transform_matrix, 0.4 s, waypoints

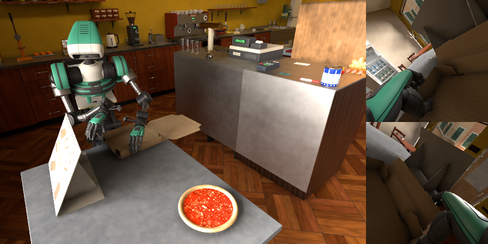R 492 -80 830, 22 -22 -95, 66 -68 31, 96, tips 12 -13 122, 21 106 124, 4 107 125, -13 107 121, -28 104 102. L 703 73 800, 34 -24 -91, -75 52 -42, 31, tips 15 -33 121, 20 -79 125, 4 -79 125, -13 -80 122, -28 -82 109. Base. Camera 1814 -180 1532, -79 41 -46, 47 88 -3
right matrix: 0.718 0.660 0.220 0.492 0.696 -0.684 -0.219 -0.080 0.006 0.310 -0.951 0.830; gripper: 0.096; thumb: 0.012 -0.013 0.122; index: 0.021 0.106 0.124; middle: 0.004 0.107 0.125; ring: -0.013 0.107 0.121; little: -0.028 0.104 0.102
left matrix: -0.571 -0.746 0.344 0.703 -0.821 0.519 -0.238 0.073 -0.001 -0.418 -0.908 0.800; gripper: 0.031; thumb: 0.015 -0.033 0.121; index: 0.020 -0.079 0.125; middle: 0.004 -0.079 0.125; ring: -0.013 -0.080 0.122; little: -0.028 -0.082 0.109
base: 0.000 0.000 0.000

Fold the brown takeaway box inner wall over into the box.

right matrix: 0.708 0.669 0.224 0.508 0.706 -0.673 -0.221 -0.074 0.003 0.315 -0.949 0.829; gripper: 0.093; thumb: 0.018 -0.012 0.123; index: 0.021 0.105 0.124; middle: 0.004 0.106 0.126; ring: -0.013 0.107 0.122
left matrix: -0.614 -0.703 0.358 0.697 -0.789 0.544 -0.286 0.075 0.006 -0.458 -0.889 0.793; gripper: 0.055; thumb: 0.015 -0.004 0.125; index: 0.022 -0.074 0.125; middle: 0.004 -0.076 0.125; ring: -0.013 -0.076 0.122; little: -0.028 -0.078 0.109
